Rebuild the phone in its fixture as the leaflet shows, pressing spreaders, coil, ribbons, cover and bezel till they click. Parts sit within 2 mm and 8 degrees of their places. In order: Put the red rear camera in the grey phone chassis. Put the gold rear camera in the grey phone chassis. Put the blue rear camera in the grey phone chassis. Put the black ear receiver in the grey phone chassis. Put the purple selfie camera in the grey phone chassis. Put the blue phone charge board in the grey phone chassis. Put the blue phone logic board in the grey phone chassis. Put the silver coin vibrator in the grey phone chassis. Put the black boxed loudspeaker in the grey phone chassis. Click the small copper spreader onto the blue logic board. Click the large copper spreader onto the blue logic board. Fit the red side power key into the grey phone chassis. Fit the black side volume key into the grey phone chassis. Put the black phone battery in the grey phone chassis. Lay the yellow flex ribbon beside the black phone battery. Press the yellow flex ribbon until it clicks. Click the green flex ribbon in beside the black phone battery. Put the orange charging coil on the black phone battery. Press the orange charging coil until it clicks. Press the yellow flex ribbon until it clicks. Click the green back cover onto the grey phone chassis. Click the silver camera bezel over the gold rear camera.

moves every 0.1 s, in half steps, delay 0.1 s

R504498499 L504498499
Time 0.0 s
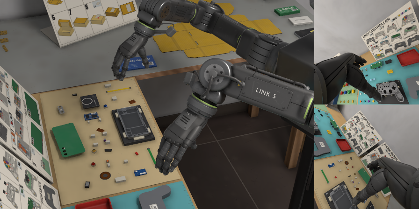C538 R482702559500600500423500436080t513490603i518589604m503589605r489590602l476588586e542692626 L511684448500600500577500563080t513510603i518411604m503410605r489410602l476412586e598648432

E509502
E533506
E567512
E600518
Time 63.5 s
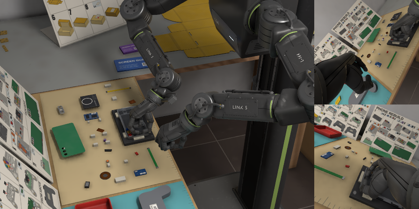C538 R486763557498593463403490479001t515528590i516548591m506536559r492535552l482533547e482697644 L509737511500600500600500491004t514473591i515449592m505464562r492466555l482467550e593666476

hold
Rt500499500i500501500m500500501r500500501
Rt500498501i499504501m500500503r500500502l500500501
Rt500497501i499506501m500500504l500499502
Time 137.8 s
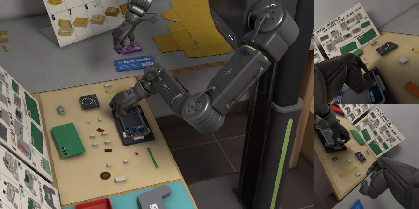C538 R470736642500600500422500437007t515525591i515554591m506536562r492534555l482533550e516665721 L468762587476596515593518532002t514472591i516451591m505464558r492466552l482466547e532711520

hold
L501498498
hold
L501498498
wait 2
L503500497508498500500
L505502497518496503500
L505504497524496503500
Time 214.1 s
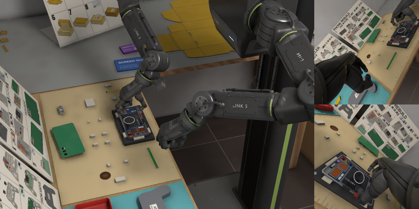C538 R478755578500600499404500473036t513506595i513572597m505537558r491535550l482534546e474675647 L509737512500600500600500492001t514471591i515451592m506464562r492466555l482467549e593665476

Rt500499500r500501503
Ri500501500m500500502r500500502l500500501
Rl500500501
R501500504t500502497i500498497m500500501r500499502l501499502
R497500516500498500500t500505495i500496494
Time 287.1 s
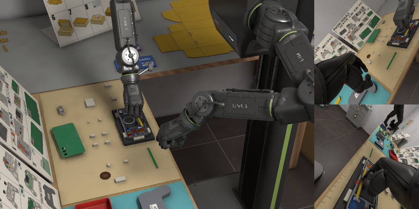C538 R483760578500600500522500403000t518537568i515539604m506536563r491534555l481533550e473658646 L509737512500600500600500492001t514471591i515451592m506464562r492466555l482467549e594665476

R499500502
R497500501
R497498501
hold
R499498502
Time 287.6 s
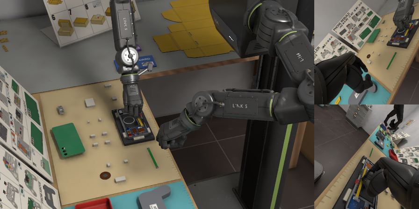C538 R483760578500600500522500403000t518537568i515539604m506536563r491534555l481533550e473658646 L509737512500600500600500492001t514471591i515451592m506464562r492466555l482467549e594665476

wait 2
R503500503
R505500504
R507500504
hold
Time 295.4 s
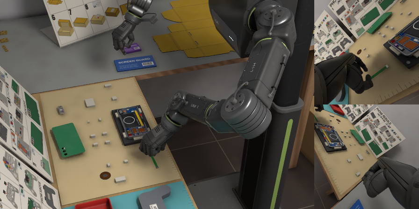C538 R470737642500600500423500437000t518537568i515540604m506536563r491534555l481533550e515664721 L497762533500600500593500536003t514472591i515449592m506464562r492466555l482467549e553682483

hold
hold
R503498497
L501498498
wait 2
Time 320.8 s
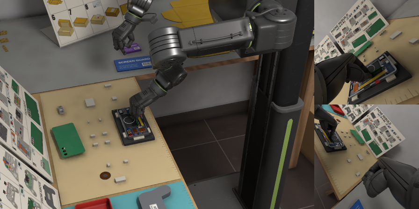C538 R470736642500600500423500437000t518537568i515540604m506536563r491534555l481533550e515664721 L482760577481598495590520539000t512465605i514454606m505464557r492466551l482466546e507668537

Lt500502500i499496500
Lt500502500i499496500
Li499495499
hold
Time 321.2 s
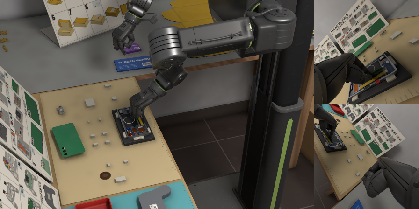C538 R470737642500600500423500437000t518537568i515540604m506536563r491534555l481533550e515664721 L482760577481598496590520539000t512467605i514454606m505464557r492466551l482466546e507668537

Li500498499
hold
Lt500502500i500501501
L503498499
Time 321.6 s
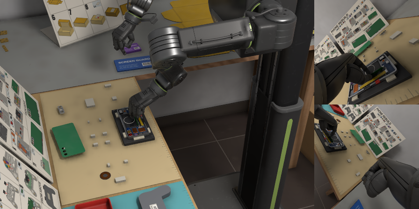C538 R470737642500600500423500437000t518537568i515540604m506536563r491534555l481533550e515664721 L482760577481598496590520539000t512467604i513451605m505464557r492466551l482466546e507668537

L504498499
L506498500
L508498500
L510498501e498492508
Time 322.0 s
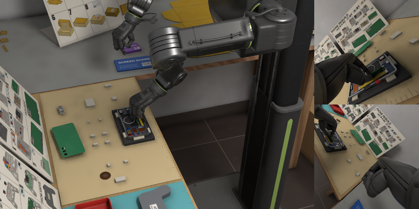C538 R470737642500600500423500437000t518537568i515540604m506536563r491534555l481533550e515664721 L482760577481598495590520539000t512467604i513452606m505464557r492466551l482466546e507668537

hold
hold
Lm500500501r500500501l500500501
hold
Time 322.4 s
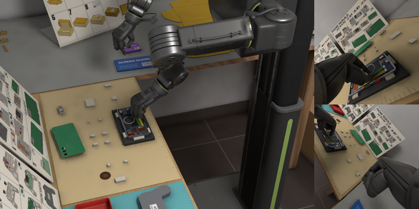C538 R470737642500600500423500437000t518537568i515540604m506536563r491534555l481533550e515664721 L483760577481598496590520539000t512468604i513452606m505464557r492466551l482466546e506667538

hold
L503490499501500498500
L501482498499502496500e502490486
L498478493502504486500m500500502r500500501l500500501e507484464
L495480488505504476500r500500502l500501502e513488443
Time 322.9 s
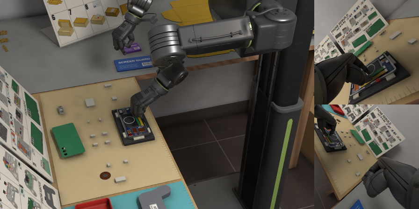C538 R470737642500600500423500437000t518537568i515540604m506536563r491534555l481533550e515664721 L483758577482598496590518539000t512469604i513452606m505464558r492466552l482466547e507665535

L494482486507506471500m500500502e517490438
L496484486505506470500m500500502r500500502l501501502e515486444
L497490489i500500499m500500502r500501502e510488468
Lm500500502r499500501
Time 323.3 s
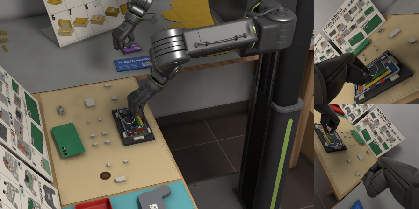C538 R470736642500600500423500437000t518537568i515540604m506536563r491534555l481533550e515664721 L482756575498600499593503537000t512469604i513453606m505464561r492466554l482467549e509663527

L501496498501502496500r499500501l500500501
Lr500500501
hold
hold
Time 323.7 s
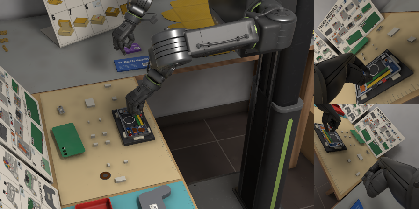C538 R470737642500600500423500437000t518537568i515540604m506536563r491534555l481533550e515664721 L482755575501600499594499535000t512469604i513453605m505464562r492466556l482467550e510663526

Lt501501500i500498501
Lt500510502i499488503
Lt500524502i499473502
Lt500535500i499466498
Lt500531497i500472496
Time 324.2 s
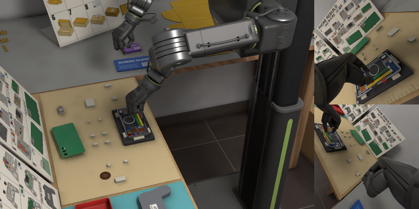C538 R470737642500600500423500437000t518537568i515540604m506536563r491534555l481533550e515664721 L482755575501600499593499535023t512485607i512433608m505464562r492466556l482467550e510663526

hold
hold
hold
hold
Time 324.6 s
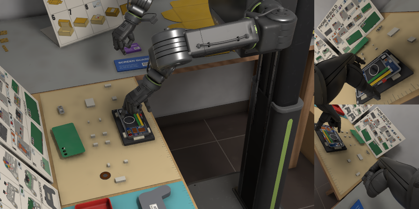C538 R470737642500600500423500437000t518537568i515540604m506536563r491534555l481533550e515664721 L482755575501600499594499535059t512510603i512412604m505464562r492466556l482467550e510663526

Lt500492500i500505501
Lt500491499
Lt500492498i500504501
Lt500494494i500506496
hold
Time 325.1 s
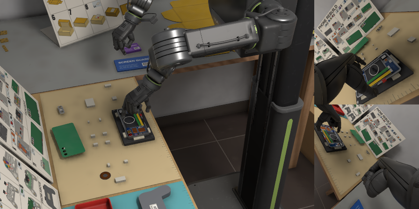C538 R470737642500600500423500437000t518537568i515540604m506536563r491534555l481533550e515664721 L482755575501600499594499535045t512499601i512419605m505464562r492466556l482467550e510663526

Lt500496494i500505494
Lt500495493i500504494
Lt500494493i500504494
Lt500495495i500504494
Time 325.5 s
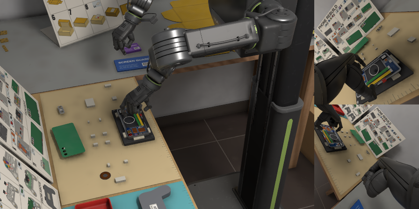C538 R470737642500600500423500437000t518537568i515540604m506536563r491534555l481533550e515664721 L482755575501600499594500535034t513492593i513427597m505464562r492466556l482467550e510663526

Lt500495498i500504495
Lt500496500i500505497
Lt501495500i500505499
Lt501495500
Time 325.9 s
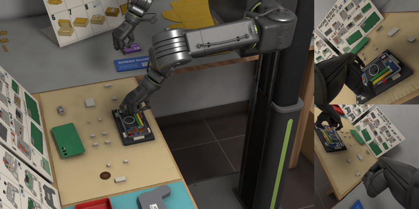C538 R470737642500600500423500437000t518537568i515540604m506536563r491534555l481533550e515664721 L482755575501600499593500535026t513487591i513432592m505464562r492466556l482467550e510663526

Li501505500
Li501505500
Li501505500
Li500506500
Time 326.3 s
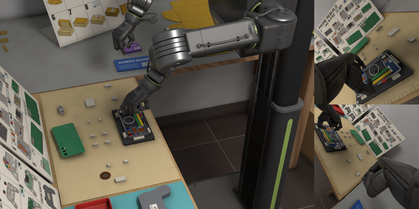C538 R470737642500600500423500437000t518537568i515540604m506536563r491534555l481533550e515664721 L482755575501600499594500535019t513483591i514438592m505464562r492466556l482467550e510663526

Lt500499500i500506500
Lt501497500i501506500
Lt501496500i501506500
Lt501496500i501506500
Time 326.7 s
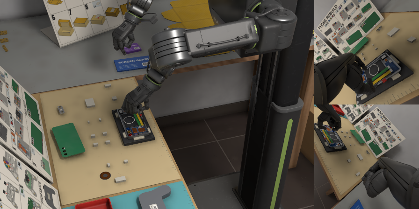C538 R470737642500600500423500437000t518537568i515540604m506536563r491534555l481533550e515664721 L482755575501600499594499535013t514480591i515446592m505464562r492466556l482467550e510663526

Lt500496500i500506500
Lt500497500i500506500
Lt500496500i501506500
Lt500496499i501506499
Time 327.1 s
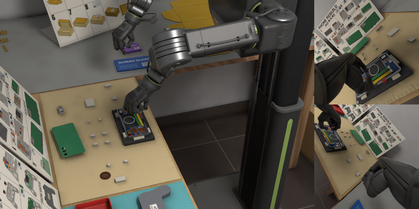C538 R470737642500600500423500437000t518537568i515540604m506536563r491534555l481533550e515664721 L482755575501600499594500535004t514476591i515453592m505464562r492466556l482467550e510663526

Lt500496500i501505499
Lt500496500
Lt500496500
Lt500495500
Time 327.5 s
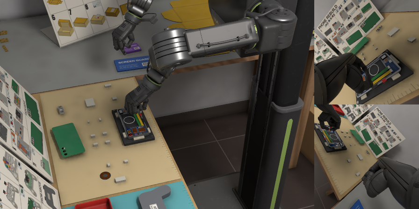C538 R470737642500600500423500437000t518537568i515540604m506536563r491534555l481533550e515664721 L482755575501600499594500535000t515471591i516458591m505464562r492466556l482467550e510663526

Lt500495500
L503502499t500495500
L502508501t500495500e501514496
L501512503t500497498i500503498r500500499l500500499e502524492
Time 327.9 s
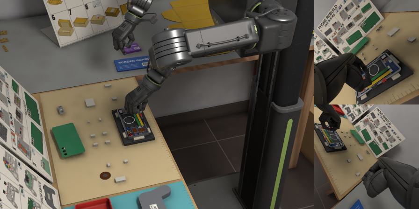C538 R470737642500600500423500437000t518537568i515540604m506536563r491534555l481533550e515664721 L482756575501600499594499535000t514466592i516457592m505464562r492466556l482467550e510663526

Re498502499 L501516503t501494496i501507496m500500498r500500498l500500498e505534491
L501514503t502491493i502510493m500500497r500500497e504530493
Lt502490494l501500498
Li502509494m500500497r500500498l501499498
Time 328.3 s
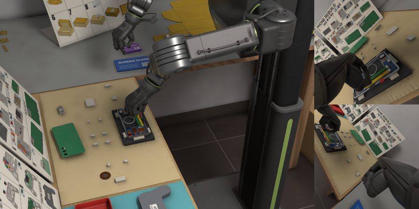C538 R470736642500600500423500437000t518537568i515540604m506536563r491534555l481533550e515664721 L482758576501600499593499535000t514466590i516458591m505464560r492466553l482467548e510668525

Lr500500498
Lm500500497r500500498l500500498
Lr500500498l500500498
L503500499m500500497r500500498
L504510501r500500498l500500498
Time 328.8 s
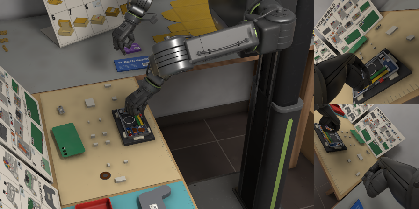C538 R470737642500600500423500437000t518537568i515540604m506536563r491534555l481533550e515664721 L482758576501600499594499535000t514466590i516458591m505464556r492466550l482467545e510668525

L505522506m500500498r500499498l500499498
L505528506m500499498
L503528505
L502522501m500499499r499499499l500499499
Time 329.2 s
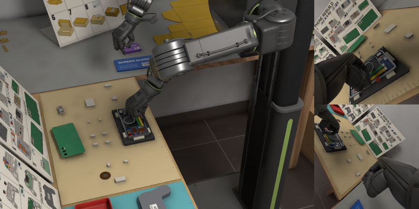C538 R470737642500600500423500437000t518537568i515540604m506536563r491534555l481533550e515664721 L482762577501600499593499535000t514466590i516458591m506463553r492465548l482466543e510671526

L502518501
L503514499501500503500
L503512499r500499499
Le505520497
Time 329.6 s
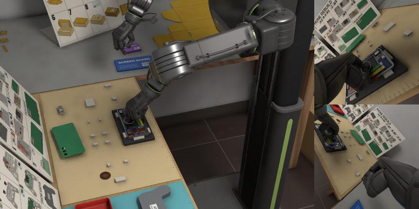C538 R470736642500600500423500437000t518537568i515540604m506536563r491534555l481533550e515664721 L482764577500600500593500536000t514466590i516458591m506462553r491464547l482465543e510673526

hold
hold
L503508499
L504496499e502504494
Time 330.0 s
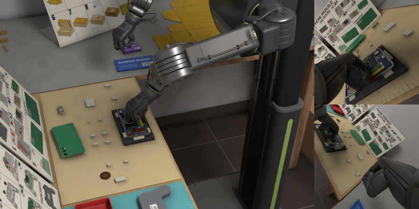C538 R470736642500600500423500437000t518537568i515540604m506536563r491534555l481533550e515663721 L482764577499600500593501536000t514466590i516458590m506462553r492464547l482465542e511675526

L504482499e504498489
L507468492
L509460484
L509470484
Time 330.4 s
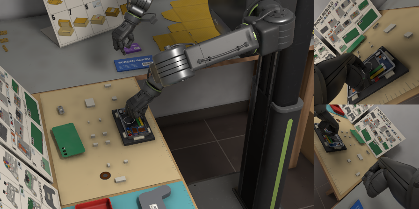C538 R470737642500600500423500437000t518537568i515540604m506536563r491534555l481533550e515664721 L482761576500600500593500536000t514466590i516458591m506462553r492464547l482465542e512673523

L507484490
hold
hold
hold
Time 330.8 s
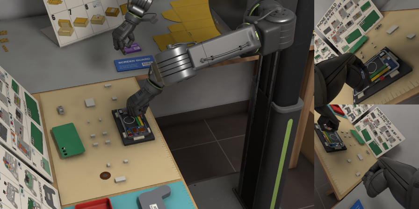C538 R470737642500600500423500437000t518537568i515540604m506536563r491534555l481533550e515664721 L483759575500600500593500535000t514466590i516458591m506462553r492464547l482465542e512672521

hold
hold
Re502510501 Le502500501
hold
Re506516502 Le502500501
